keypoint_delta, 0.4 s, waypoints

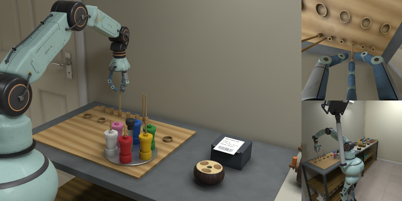R -139 532 1594, 0 100 1, -66 -1 75, 20, tips 0 -18 146, 16 9 146, -16 9 147. Base. Camera 683, 0 35 94, 100 -1 0

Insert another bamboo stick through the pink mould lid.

R500510500490500512511500488t500509500i493495500m507496500 B500500500
